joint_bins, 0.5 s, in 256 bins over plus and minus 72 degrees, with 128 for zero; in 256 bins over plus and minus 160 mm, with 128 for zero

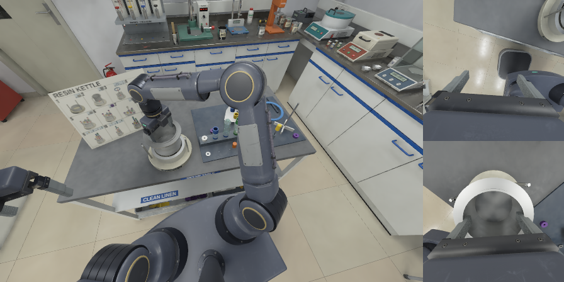R joints -22 43 18 77 -29 75 10, 479 29 168, 1 1 -100, 63 -78 -1, 101. L joints -22 -19 -20 106 -26 93 2, 271 341 286, 0 0 -100, 0 -100 0, 110. Torso joints 486. Base. Head -22 55. Camera 40 -26 659, 53 -22 -82, -37 -93 0

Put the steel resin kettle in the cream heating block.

128 128 128 129 128 126 128 255 128 128 128 128 128 128 128 255 128 128 128 128 128 128
